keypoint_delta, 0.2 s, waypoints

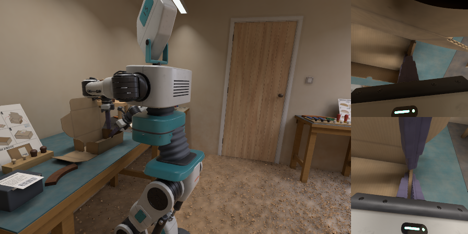R -421 396 1226, -67 71 22, 30 0 95, 9. L -437 338 1228, 3 100 9, -12 -8 99, 0. Base. Camera 434, 1 20 98, 100 -5 0

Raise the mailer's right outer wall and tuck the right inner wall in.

R500499499502500504499500495 L500500500 B500500500
